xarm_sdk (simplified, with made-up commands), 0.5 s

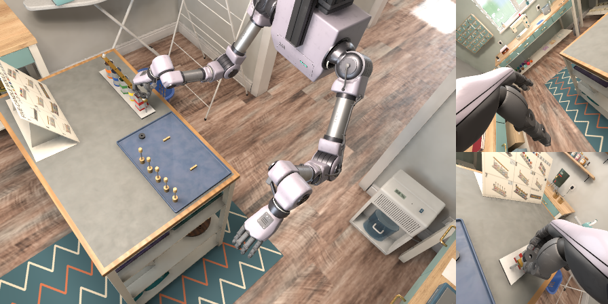R 536 -411 134, 0 1 -100, 59 -80 -1, 22, tips 15 28 124, 22 66 125, 5 65 125, -12 42 56, -28 39 51. L 592 425 293, 0 0 -100, -100 0 0, 96, tips 15 12 123, 26 -105 124, 5 -106 125, -16 -106 122, -40 -102 103. Base. Camera 958 645 1292, -40 -42 -82, -80 59 9
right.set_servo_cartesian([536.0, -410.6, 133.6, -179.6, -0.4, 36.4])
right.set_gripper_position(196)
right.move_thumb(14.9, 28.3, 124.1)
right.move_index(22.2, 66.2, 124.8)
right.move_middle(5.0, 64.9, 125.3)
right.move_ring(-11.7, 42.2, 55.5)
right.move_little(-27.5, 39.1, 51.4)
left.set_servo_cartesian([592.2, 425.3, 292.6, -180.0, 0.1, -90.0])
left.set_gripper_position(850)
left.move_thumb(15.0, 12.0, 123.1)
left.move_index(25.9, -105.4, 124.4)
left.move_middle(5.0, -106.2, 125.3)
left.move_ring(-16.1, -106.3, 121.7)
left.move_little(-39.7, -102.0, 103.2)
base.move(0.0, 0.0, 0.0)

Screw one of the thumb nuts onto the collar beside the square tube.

right.set_servo_cartesian([536.9, -410.1, 133.4, -179.7, 0.3, -22.7])
right.set_gripper_position(64)
right.move_thumb(15.8, 35.2, 123.2)
right.move_index(22.2, 63.0, 124.7)
right.move_middle(5.0, 60.8, 124.3)
right.move_ring(-11.7, 43.2, 55.6)
right.move_little(-27.5, 40.1, 50.4)
left.set_servo_cartesian([592.3, 425.1, 292.5, -180.0, 0.0, -90.0])
